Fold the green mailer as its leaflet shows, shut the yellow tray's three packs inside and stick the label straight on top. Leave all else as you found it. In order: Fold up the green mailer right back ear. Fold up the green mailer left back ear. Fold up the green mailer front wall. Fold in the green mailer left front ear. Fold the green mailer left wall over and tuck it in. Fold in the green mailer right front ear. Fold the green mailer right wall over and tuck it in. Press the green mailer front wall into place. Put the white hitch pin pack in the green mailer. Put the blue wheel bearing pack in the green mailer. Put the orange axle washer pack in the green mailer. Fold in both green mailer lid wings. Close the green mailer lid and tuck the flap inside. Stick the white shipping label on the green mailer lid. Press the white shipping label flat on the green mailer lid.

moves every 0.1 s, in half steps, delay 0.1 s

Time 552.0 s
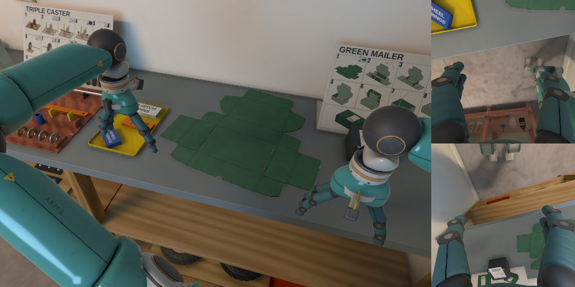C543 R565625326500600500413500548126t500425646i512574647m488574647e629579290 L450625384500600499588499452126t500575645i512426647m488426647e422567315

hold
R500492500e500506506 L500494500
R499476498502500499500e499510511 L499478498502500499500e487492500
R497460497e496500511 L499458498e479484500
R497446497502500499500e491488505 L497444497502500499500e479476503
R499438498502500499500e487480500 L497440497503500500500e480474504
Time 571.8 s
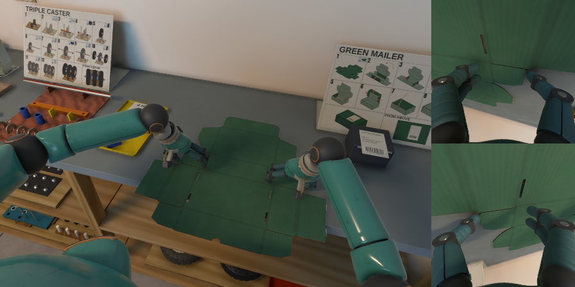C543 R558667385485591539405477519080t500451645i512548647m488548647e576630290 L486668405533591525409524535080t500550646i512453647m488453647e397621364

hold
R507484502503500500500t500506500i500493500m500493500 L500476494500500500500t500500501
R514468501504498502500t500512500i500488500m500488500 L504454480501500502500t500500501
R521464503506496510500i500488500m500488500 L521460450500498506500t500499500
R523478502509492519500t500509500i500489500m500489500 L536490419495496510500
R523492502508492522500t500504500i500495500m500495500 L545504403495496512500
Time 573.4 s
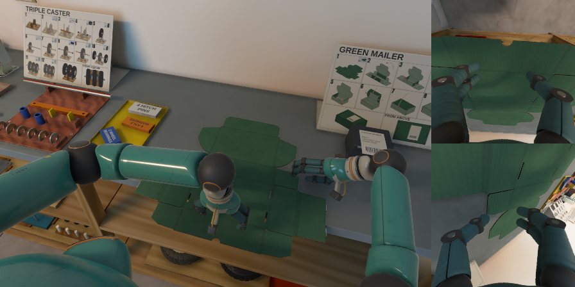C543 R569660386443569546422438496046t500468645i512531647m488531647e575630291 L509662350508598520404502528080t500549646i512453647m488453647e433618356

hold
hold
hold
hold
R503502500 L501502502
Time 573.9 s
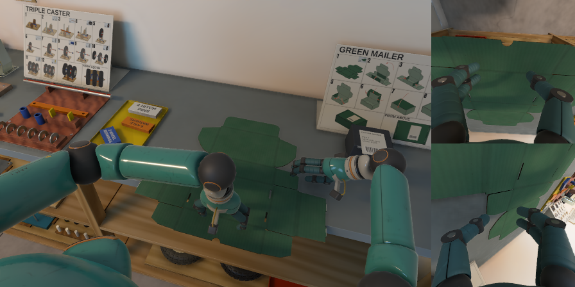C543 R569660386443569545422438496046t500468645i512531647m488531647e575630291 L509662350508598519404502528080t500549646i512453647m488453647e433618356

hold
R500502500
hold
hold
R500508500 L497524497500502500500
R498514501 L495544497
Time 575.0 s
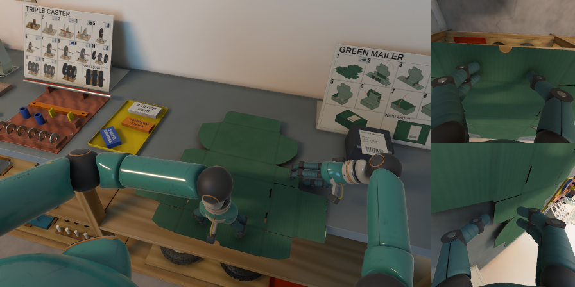C543 R568665386443569545422438496046t500468645i512531647m488531647e574632291 L509673350508598519404502529080t500549646i512452647m488453647e431624355

R464502510
R455502512
R458502513t500499501
R472502508
Lt500499499
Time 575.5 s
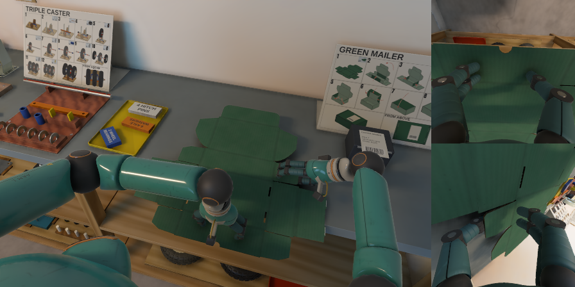C543 R559665389444569545421438496045t500469645i512531647m488531647e572634292 L509673350508598519404502529080t500550646i512452647m488453647e431624355

Rt500498501
hold
hold
Rt500497500 L501484504t500504500i500496500m500495500
L501468510t500512501i500489500m500489500
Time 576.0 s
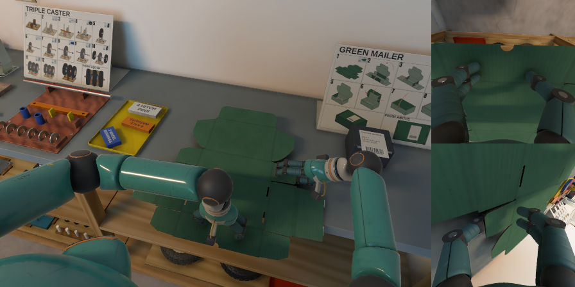C543 R559665389444569545421438496045t500469646i512531647m488531647e572635291 L509672350508598519404502528081t500550645i512452647m488451647e431624355

L496462530t500510501i500490500
L489466552497500500500t500506500
L483470575496500501500
L481478588496500501500
Rt500497501 L485490590495500504500
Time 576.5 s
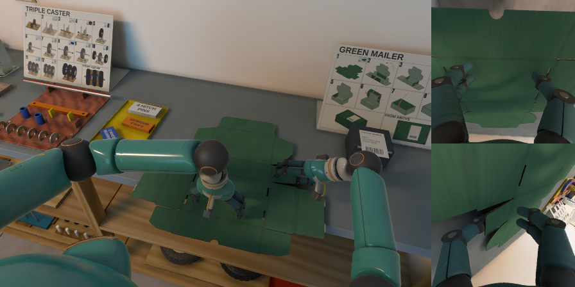C543 R559665389444569545421438496046t500468645i512531647m488531647e572635291 L506664365508598517404503528100t500559645i512442647m488442647e427617359

L492500586495500504500
L498508581496500501500
L500518571496500501500
Rt500496500 L501526547
L501530520
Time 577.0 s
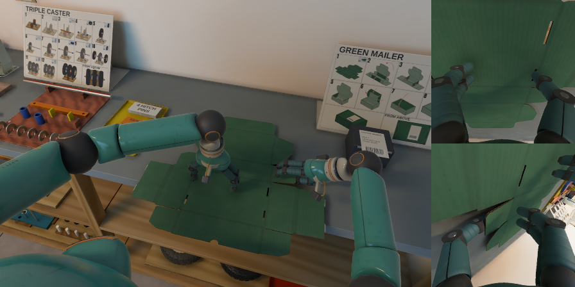C543 R559665389444569545421438496045t500469645i512531647m488531647e572635291 L505667385505599512404502529100t500559645i512442647m488442647e429614360

L501532507
R500500500499502498500t500496501 L501530502
R494490505491506489500 L500524500
R485480510482510479500
R481474514478510474500 Li500501501
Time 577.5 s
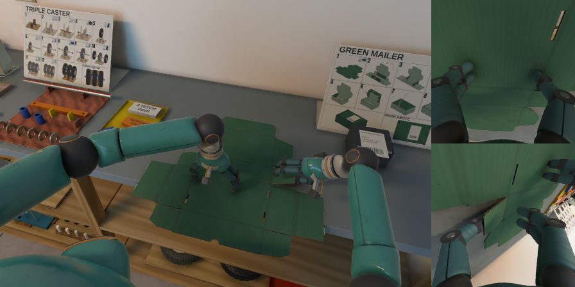C543 R557663390451576542417445504050t500464646i512531647m488531647e572632293 L505670386508599512404504529101t500560645i512442646m488442647e429616359

R478474517476510473500t500501500
R473478518476508473500t500502500 Lt500499501
R468482517475508474500t500503500
R463488519475506474500t500504499 Lt500498501
R457490521476506476500t500504499 Li500501502
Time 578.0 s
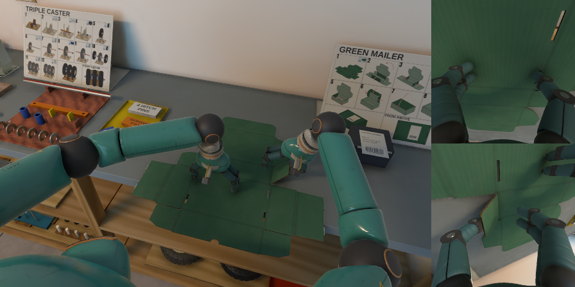C543 R550659393476594526407470521049t500465646i512531647m488531647e568622306 L505670386507599512404504529101t500560645i512442646m488442647e429616359

R447498522480504480500t500504499
R442508521484502485500
R445524521485502486500t500503500
R456530519488502489500 Lt500498501
R497506505499500498500
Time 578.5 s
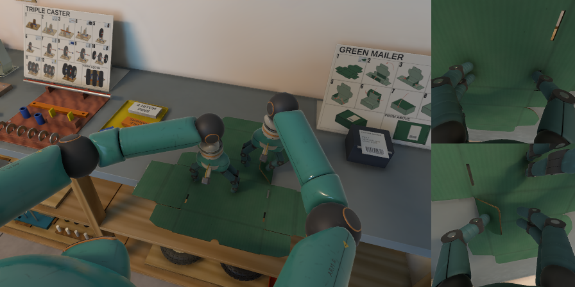C543 R536663398491599511404488527046t500468645i512531647m488531647e554618319 L505670386508599512404504529101t500560646i512442646m488442647e429616359

R539476490507498508500
R562476486504500505500
R562494489497500500500t500499500 Lt500498500
R559502494492500497500
R557502496490502495500
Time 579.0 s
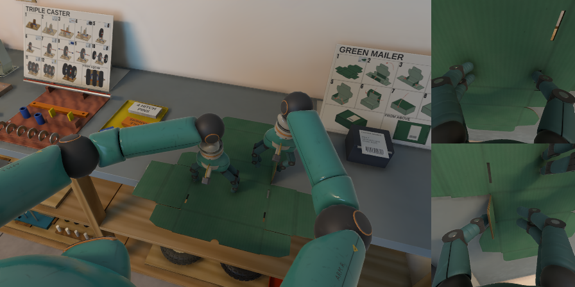C543 R549659395489599511405487527045t500469645i512531647m488531647e560615316 L505670386508599512404504529101t500559646i512441647m488442647e429616359

R537502497493502495500t500499500 Li500502501
hold
hold
Li500502502
hold
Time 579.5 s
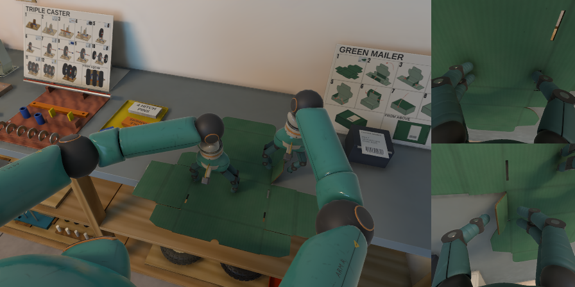C543 R554659394492599508405490528046t500468645i512531647m488531647e560614316 L505670386508599512404504529101t500559645i512442647m488442647e429616359

hold
R501502504 Lt500497501
hold
R501502504
Lt500497500i500503501
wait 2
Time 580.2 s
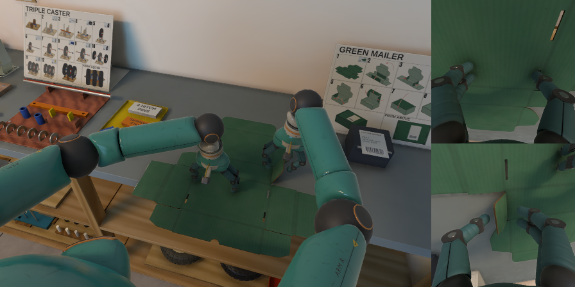C543 R554659395492599508405490528046t500468645i512531647m488531647e560614317 L505670386508599512404504529100t500559645i512442647m488442647e429616359

Rt500505500i500495500m500495500
R501502502
R500502503500498503500t500505500i500495500m500495500 Lt500497501i500503501
Rt500505500i500495500m500495500
R500502503t500505500i500495500m500495500
Rt500505500i500495500m500495500
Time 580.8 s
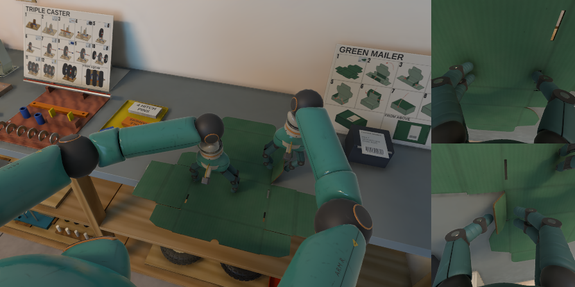C543 R553659395490599508404489527031t500476645i512524646m488524646e560614317 L505670386508599512404504529101t500559645i512442646m488442647e429616359

R500502503498500501500t500505500i500495500m500495500
Rt500505500i500495500m500495500
R500502503500498503500t500505500i500495500m500495500
Rt500505500i500495500m500495500
Rt500505500i500495500m500495500
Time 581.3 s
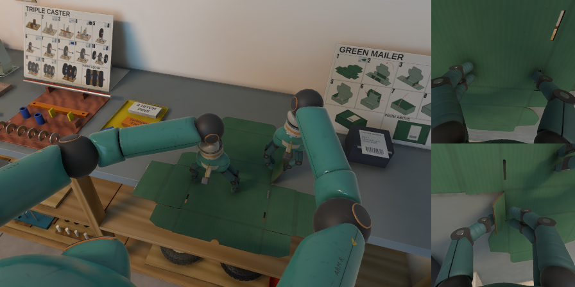C543 R553659395489599508404487526016t500483645i512516647m488516647e559614317 L505670386508599512404504529100t500559645i512441646m488442647e429616359

R500502503t500505500i500495500m500495500 Li500504502
R500502503498500501500t500505500i500495500m500495500
R500502503t500505500i500495500m500495500
R500502503500498503500t500505500i500495500m500495500 Lt500496501
Rt500505500i500495500m500495500
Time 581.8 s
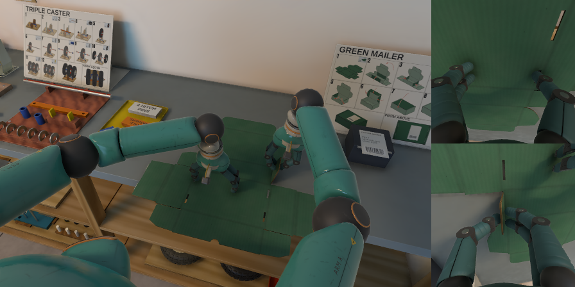C543 R553659395488599507404486526002t500490646i512509647m488509647e559613318 L505670386508599512404504529100t500559645i512442647m488442647e429616359

Rt500501500i500495500m500495500
Rt500506497i500495498m500495498
Rt500518490i500487493m500487493
Rt500528482i500480488m500480488
R501502502502500499500t500529480i500478487m500479487
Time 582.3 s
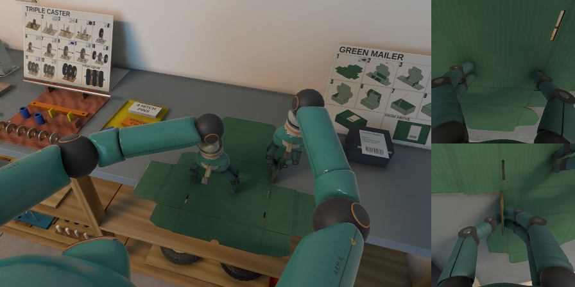C543 R552659395487599507404486526000t500492645i512507646m488506646e559613318 L505670386508599512404504529100t500559646i512441647m488442647e429616359

R498498494515500495500t500529481i500478488m500478488 Li500505501
R498496486530502492500
R496494480536502493500t500528482 Lt500497501
R494494478537500491500e554532427
R493496480536500490500
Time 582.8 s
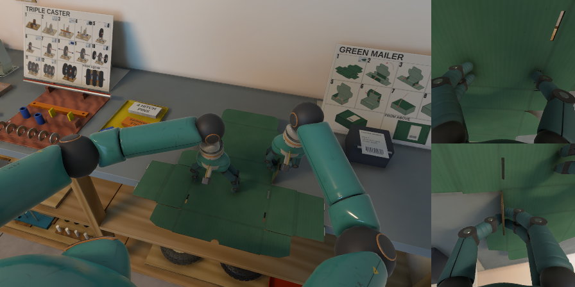C543 R552658392495595532404487523000t500493644i512507646m488507646e571622303 L506670386508599512404504529100t500559646i512441646m488442647e429616359

R492498478535502488500
R492500478535502488500
R490502479536502487500 Li500506502
R490504479535502486500
R492506478535502486500
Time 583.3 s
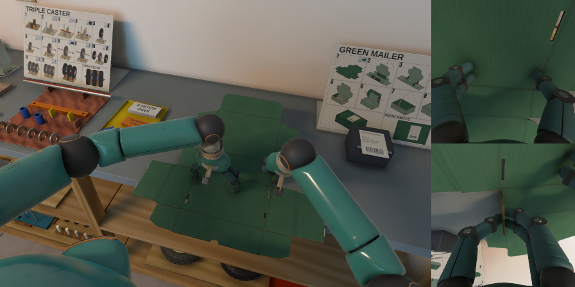C543 R549657387507579561403492521000t500493644i512507646m488507646e578629286 L505670385507599512405504530100t500559646i512441646m488442647e429616359

R490508479535504486500
R490512479534506484500 Li500507502
R489514481534506484500
R487516479532508485500 Lt500498500
R483522478518516487500
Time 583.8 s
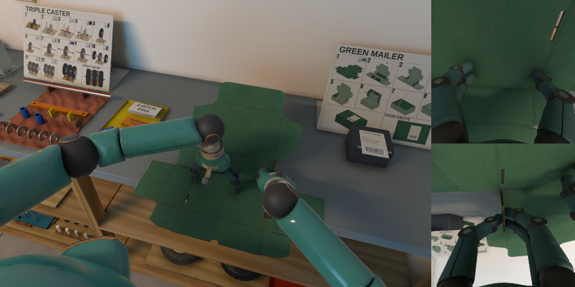C543 R547658381520554582403498525000t500493644i512506646m488507646e577640273 L505670385508599512405504530100t500559646i512441646m488442647e429616359

R479526479501522492500
R480524486484522503500 Li500507502
R484524490472520514500
R488522495466518519500 Li500508502
R490522498464516520500
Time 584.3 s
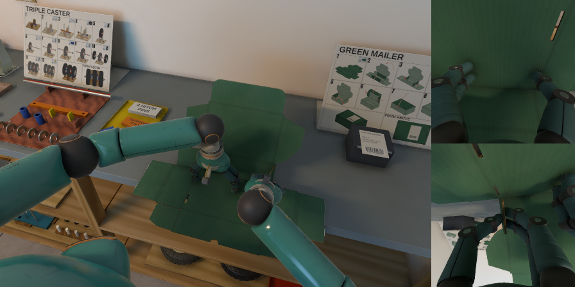C543 R542660378532563571409499542000t500493644i512507647m488507646e570645282 L505670385508599512405504530100t500559645i512441646m488442647e429616359

R493520501464514523500
R494518502464512526500
R495516504464512526500
R498516504464512526500t500526484i500476486m500477488
R498516504465508527500 Li500509503
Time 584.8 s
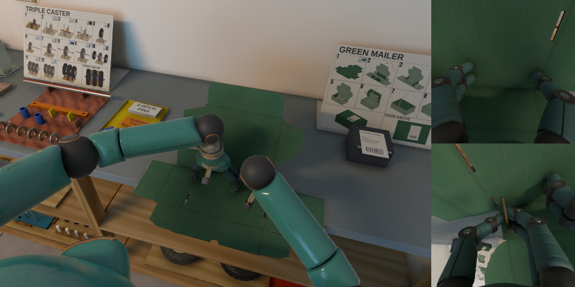C543 R541661378523585547416493553000t500494644i512508647m488507646e565642293 L506670385508599512405504530100t500559645i512441646m488442647e429616359

R500514503464506526500
R500514503464504526500e494470536
R501514504464502526500e506454534 Li500509502
R503514503464500526500t500525485i500474484e510446533
R503514503463500527500e506446534
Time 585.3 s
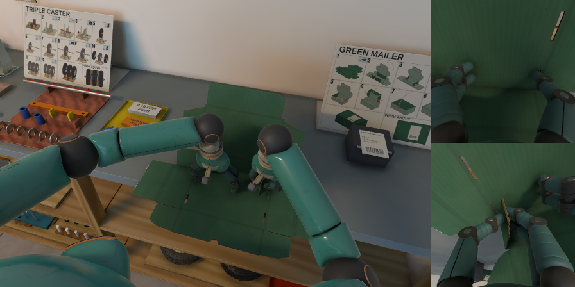C543 R541662378504598521419490558000t500495643i512508648m488507646e565632302 L506670385508599512405504530100t500559645i512442647m488442647e429616359

R503516503461500526500e502448536
R501516504463500524500e494450536 Lt500498501e506500498
R503516503464500526500e487452537 Li500509501
R503516503466500524500e482458537
R501516502478500517500t500524486i500473483e484476524 Li500508501
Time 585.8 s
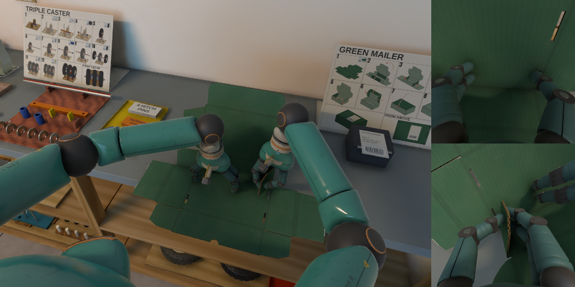C543 R541662379482598492422491561000t500495643i512509648m488507646e564618311 L506670385508599512405504530101t500560646i512442647m488442647e429615359

hold
R499514498494500502500 Lt500497501
hold
Rt500523487i500472482
L494518502t500494500i500509501m500503500
L493500504t500488500i500514501m500511500
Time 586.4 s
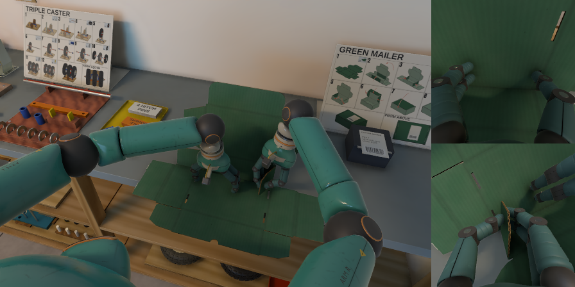C543 R541662379480597490422491562000t500495643i512509648m488507646e563617313 L506670385508599512405504530100t500559646i512442646m488442647e429615359

L490478504501498504500i500513501m500511500
L480462507504506502500t500494500i500512500m500511500
L467460510506516500500t500501500i500502500m500503500
L455480515507522499500t500487499i500512499m500513499
Ri500471481 L451498516509526498500t500499500i500505500m500505500
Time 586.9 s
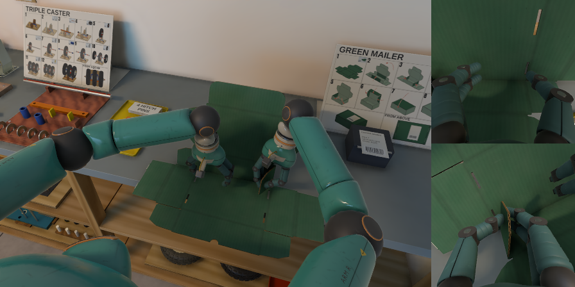C543 R541662379480597490422490562000t500495643i512509648m488507646e563617313 L500663387508599515407502536078t500550646i512455647m488455647e421613363

L448506519509528498500t500498500i500503500
L448504519509530498500t500498500
L446504517509530498500t500487499i500508499m500508499
Rt500522488 L448504516509530498500t500498500i500499500m500499500
L449504518509530498500t500501500m500498500
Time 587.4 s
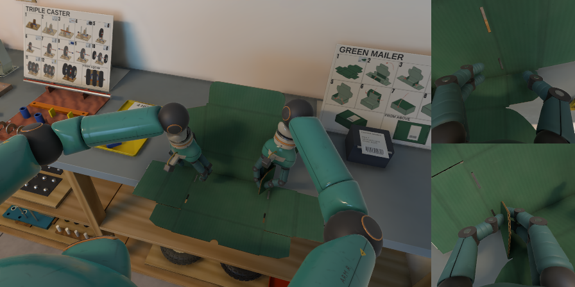C543 R541662379480597490422490562000t500495643i512509648m488507646e563617312 L485663392515597521420500560058t500538645i512464646m488463646e401614366

L452504518509526498500
L471504512504516499500
Ri500470480 L491504505
hold
hold
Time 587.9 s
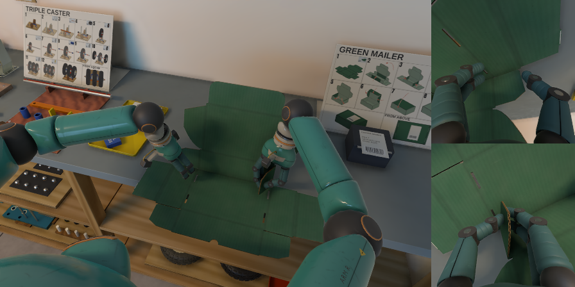C543 R541662379480597490422491562000t500495643i512508647m488507646e563617312 L478663395521595523431497572065t500541646i512460647m488460647e393614366

L500502500
hold
L503504513
L509508532497502500500
Rt500521489i500470479m500478489 L514510544496502501500
